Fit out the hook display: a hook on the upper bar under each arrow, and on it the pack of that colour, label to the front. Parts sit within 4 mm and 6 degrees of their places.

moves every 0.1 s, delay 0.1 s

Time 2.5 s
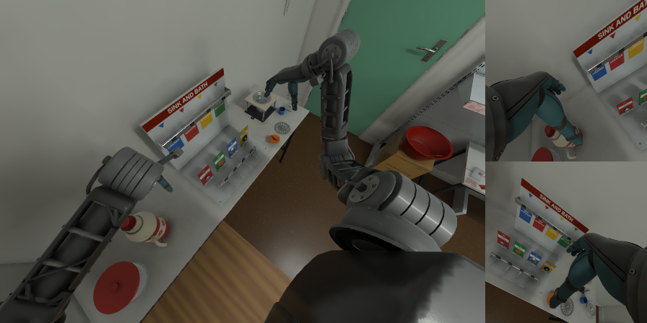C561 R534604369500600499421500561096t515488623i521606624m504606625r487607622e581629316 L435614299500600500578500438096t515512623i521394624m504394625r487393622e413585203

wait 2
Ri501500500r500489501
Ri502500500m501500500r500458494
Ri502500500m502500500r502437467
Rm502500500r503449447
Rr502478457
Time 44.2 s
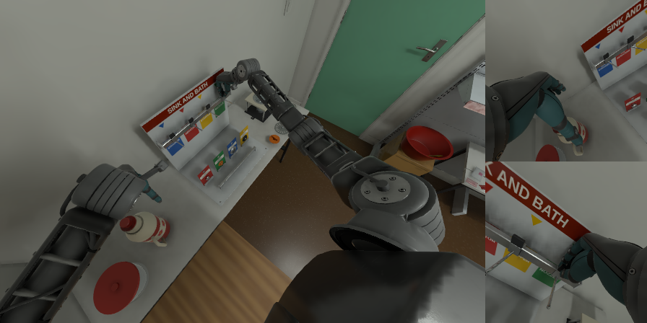C561 R477641424485598511422482560001t515539624i524556626m506556626r490543556e556611333 L430613290500600500578500438096t515512623i521394624m504394625r487393622e411586194

R503500499503500504500t500499500i500501500m500501500
R503499499502500503500t500496500i500503500m500503500
R502492499501500502500t500494500i499506500m500504500
R501485499t500493500i500506499m500505499r500498505
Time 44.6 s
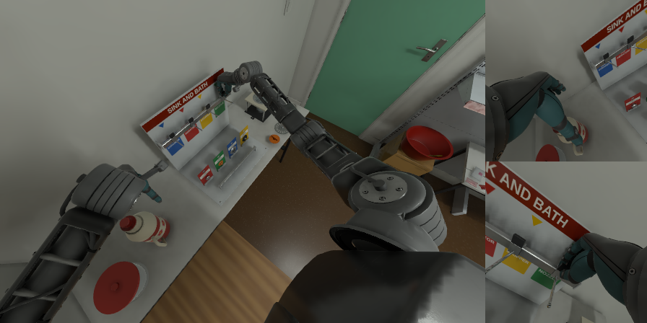C561 R476640424481597514423476560011t515535624i524561626m506561626r490543556e557614333 L429614291500600500578500438096t515512623i521394624m504394625r487393622e410586195

R503479498i499504499m500504499r500498506
R508479495i500501499m500501499r500498507
R520487487497500499500i500499500r500499505
R532497480494500498500m500499500
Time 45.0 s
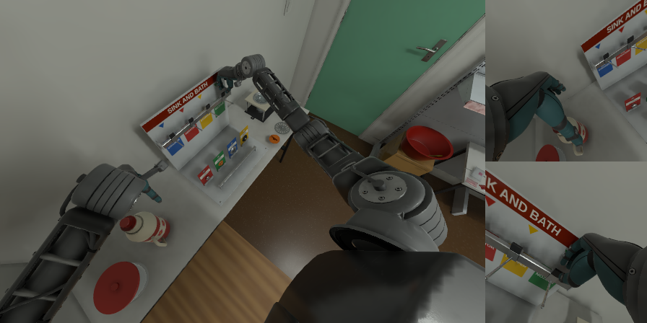C561 R483633420482598512423478560016t515532624i524563625m506563625r490540565e563613333 L430613290500600500578500438096t515512623i521394624m504394625r487393622e411586194

R541504475491500497500i500499500r500500502
R544510473490499497500
R541522477490499497500
R535535483491499498500
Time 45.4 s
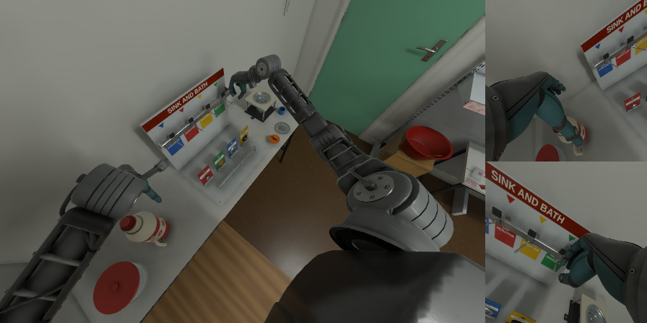C561 R497638411485599501422488562016t515532624i524562625m506562625r490540566e577617329 L429614291500600500578500438096t515512623i521394624m504394625r487393622e410586194

R525547491492499499500
R517552498492500499500
R510554501494500499500
R506551502496500500500
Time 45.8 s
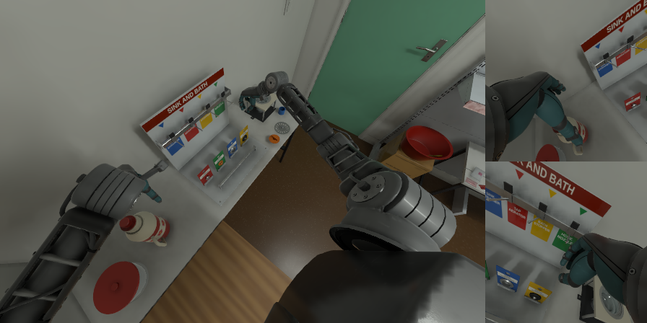C561 R505658408486599490422495562016t515532624i524562625m506562625r490540566e580621325 L429614291500600500578500438096t515512623i521394624m504394625r487393622e410586195

R505549501
R503545500499500500500
R501535500
R500524500
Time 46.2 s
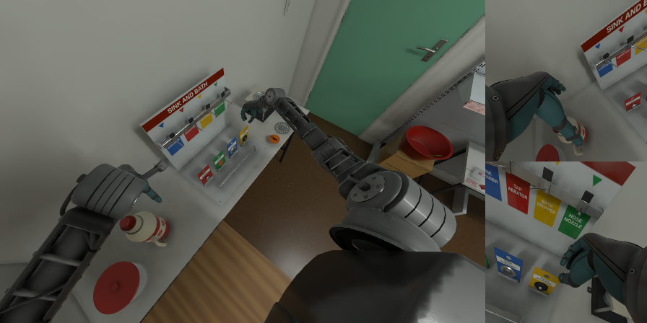C561 R506676408486598488422497562016t515532624i524562625m506562625r490540566e576625323 L429614291500600500578500438096t515512623i521394624m504394625r487393622e410586195

R500512501
hold
hold
hold
hold
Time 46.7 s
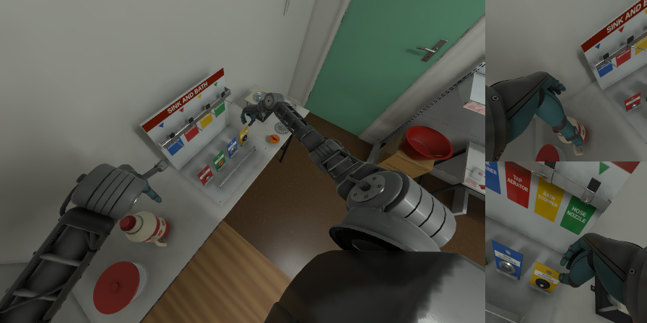C561 R506679408486598488422496562016t515532624i524562625m506562625r490540566e575625322 L429614291500600500578500438096t515512623i521394624m504394625r487393622e410586195

R500506500
R499511500
R499515500499499499500
R499515501
R500513500
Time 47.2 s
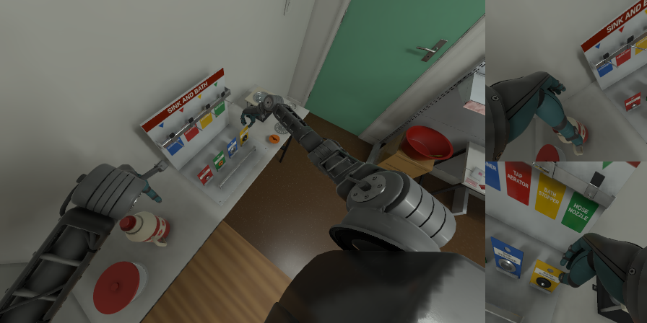C561 R506684408487598487421498561016t515532624i524562625m506562625r490540566e573625323 L429614291500600500578500438096t515512623i521394624m504394625r487393622e410586195

R500511499
R501507499
hold
hold
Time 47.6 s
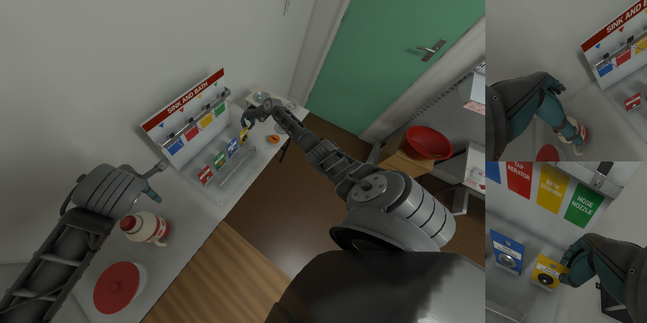C561 R506687408487598487421498561016t515532624i524562625m506562625r490540566e572626322 L429614291500600500578500438096t515512623i521394624m504394625r487393622e410586195

hold
Rt500504500i500495500m500495500
hold
Rt500504500i500495500m500495500
Rt500504500i500495500m500495500
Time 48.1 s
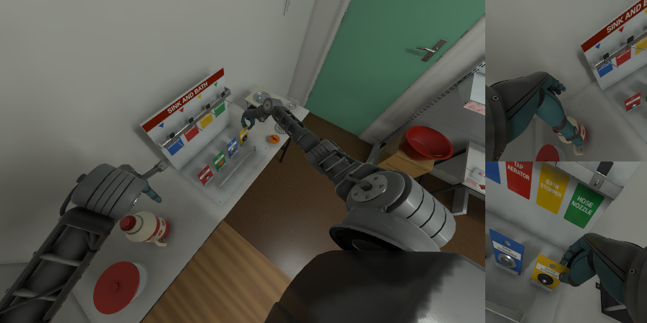C561 R506687408487598487421498561007t515535624i524558625m506558625r490540566e572626322 L429614291500600500578500438096t515512623i521394624m504394625r487393622e410586195

Ri500495500m500495500
Rt500504500i500494500m500495500
Rt500504500m500496500
Rt500502499i499498499m500499499
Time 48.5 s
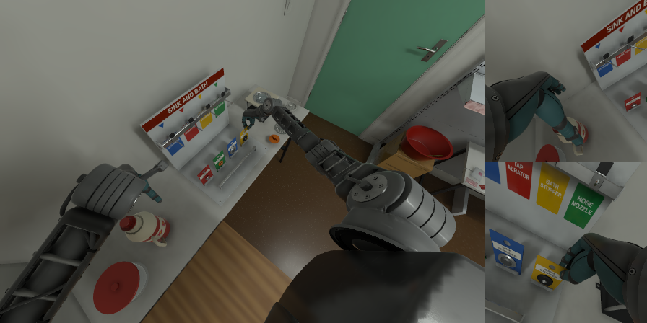C561 R506687408487598487421498561000t515538624i524553626m506553626r490540566e572626322 L429614291500600500578500438096t515512623i521394624m504394625r487393622e410586194

R500497500t501507497i498497498m499497498r500500499
R500492500t502513495i498495497m499495497r500500497
R499482501t502514495i499494497m499494497
R498475502r500500497
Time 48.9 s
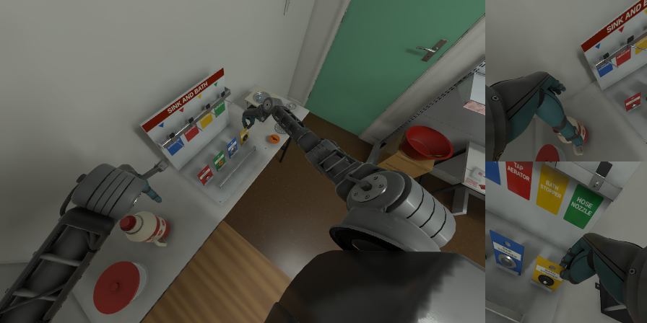C561 R506684408487598487421498562000t515539624i524552625m506552625r490540563e573625323 L429614291500600500578500438096t515512623i521394624m504394625r487393622e410586195

R498470502r500500497
R498468501t501512496i498494498
R499463501501500502500r500500497
R499457500502500504500
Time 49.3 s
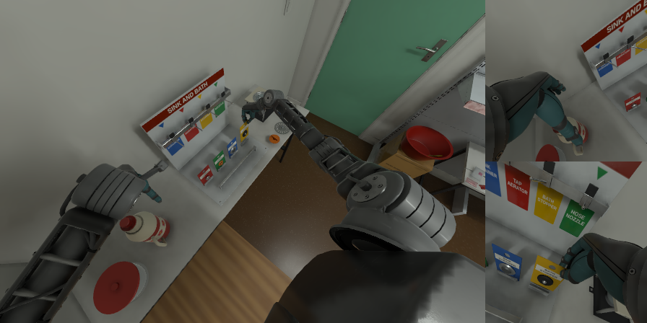C561 R505671409486598488421497561000t515539624i524552625m506552625r490540560e576623324 L429614291500600500578500438096t515512623i521394624m504394625r487393622e410586195

R498450499503500504500r500501497
R495449496503500504500
R487456488503500504500
R479468478r500501499
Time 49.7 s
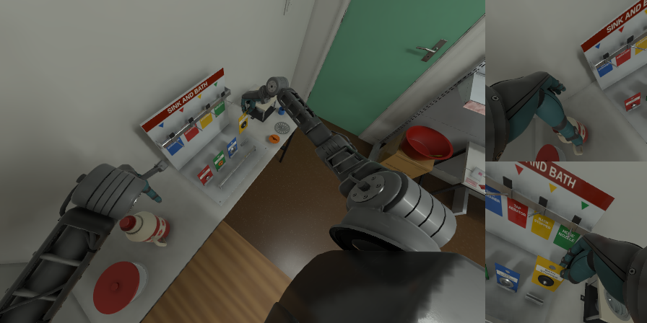C561 R504653408481598492422490561000t515539624i523552625m506552625r490541557e581621324 L429614291500600500578500438096t515512623i521394624m504394625r487393622e410586194

R470483469
R464492466
R460499472500500501500r500501499
R460500484
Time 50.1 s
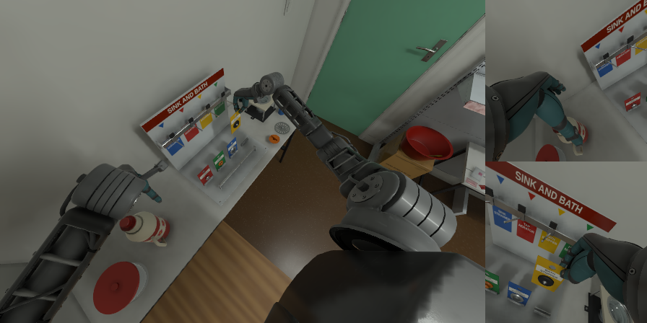C561 R489646395480598493422489561000t515539624i523552625m506552625r490542556e579624323 L429614291500600500578500438096t515512623i521394624m504394625r487393622e410586195

R467500496
R477499503
R488500503
hold
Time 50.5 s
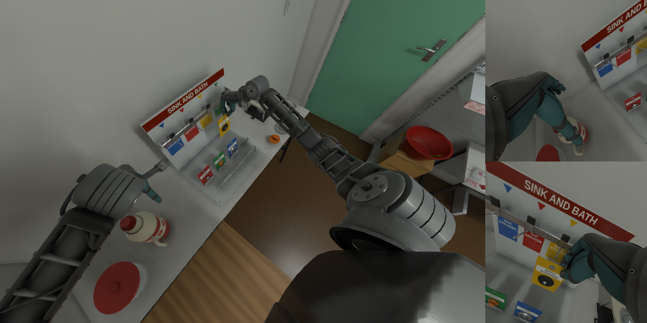C561 R480646394480598493422488561000t515539624i523552625m506552625r490543556e573624324 L430613290500600500578500438096t515512623i521394624m504394625r487393622e411586194

hold
hold
hold
R498500503499500500500
R496501505498500500500
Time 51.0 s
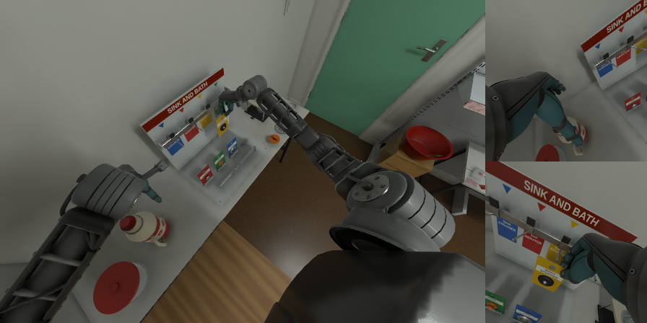C561 R478646394480598493422488561000t515539624i523552625m506552625r490543556e571624325 L429614291500600500578500438096t515512623i521394624m504394625r487393622e410586195

R493501507498500501500
R492501507498500501500
R491501507
R490500507
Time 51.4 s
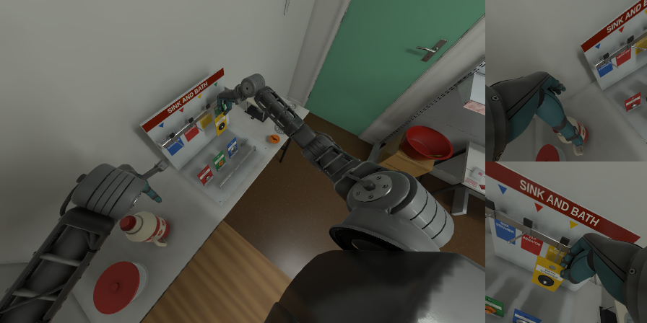C561 R475647397479597490422489562000t515539624i523552625m506552625r490543556e566623326 L429614291500600500578500438096t515512623i521394624m504394625r487393622e410586194

R490501508
R490502508
R490502508
R490502507
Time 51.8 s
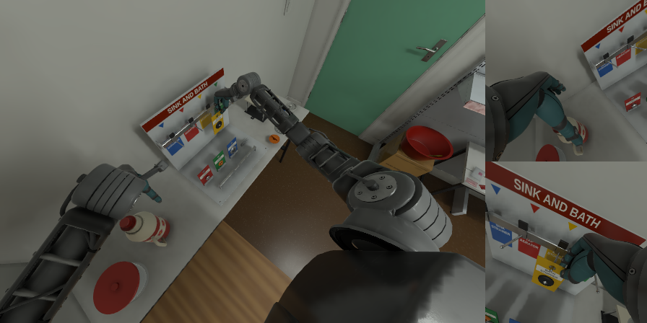C561 R472647400479597490422489562000t515539624i523552625m506552625r490543556e561621328 L429614291500600500578500438096t515512623i521394624m504394625r487393622e410586195

R492503506
R494503504t500512496m500494497
R497502503
hold
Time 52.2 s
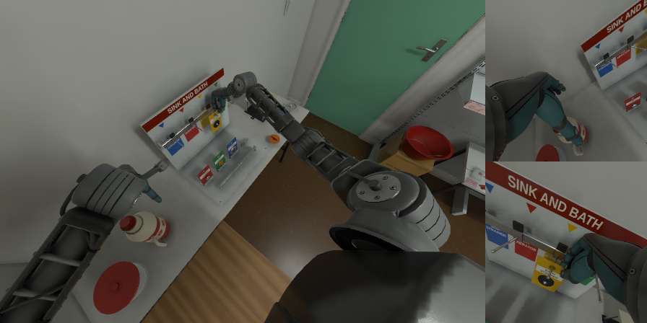C561 R468648402479597490422489562000t514539624i523552625m506552625r490543556e558620328 L429614291500600500578500438096t515512623i521394624m504394625r487393622e410586195

hold
hold
hold
Rt500506498i499497499m500497499
Rt500499500i500499500m500499500
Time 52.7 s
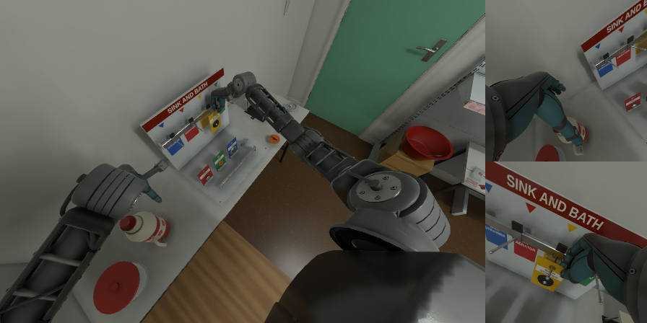C561 R468649403479597490422489562000t514539624i523552625m506552625r490543556e558620329 L429614291500600500578500438096t515512623i521394624m504394625r487393622e410586195

Rt500498500i500502500m500502500
R501499500t500496500i500505500m500504500
R501493500500500501500t500493500i500508500m500509500r500499502
R502485501501500502500i500508500m500508500r500499505
